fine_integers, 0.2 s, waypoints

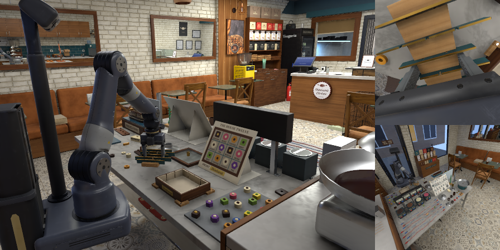R 366 261 75, 0 0 -100, 81 -59 0, 80. Base. Camera 19 -913 561, 40 88 -26, 91 -42 -3
36614,26108,7481,27962,14279,25,7955,0,0,0

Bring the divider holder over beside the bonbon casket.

36477,26611,3912,27638,15038,77,6983,12,-21,1
